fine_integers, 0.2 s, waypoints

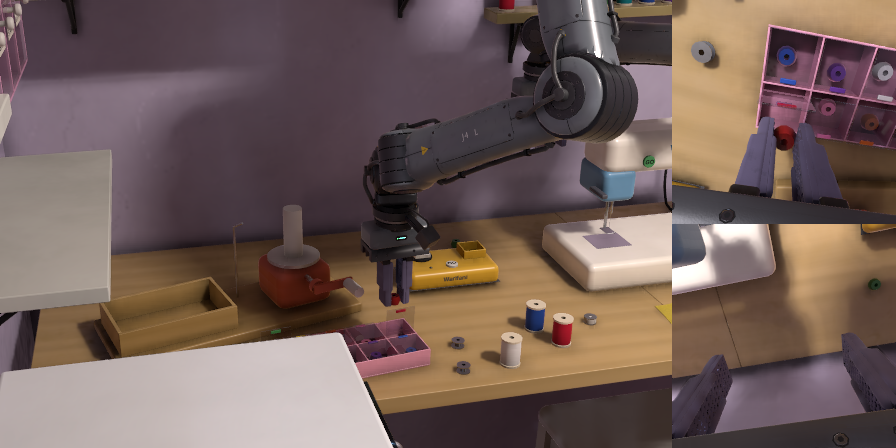R 463 16 205, 0 0 -100, 0 100 0, 94. L 127 393 87, 0 0 -100, -11 99 0, 19. Base. Camera -1096 752 748, 90 -20 -39, -22 -98 -1
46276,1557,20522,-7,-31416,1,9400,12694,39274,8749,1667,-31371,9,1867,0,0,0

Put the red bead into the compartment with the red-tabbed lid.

46281,1565,20528,-6,-31416,-1,9400,12751,39092,5825,1779,-31431,64,1108,0,-1,0
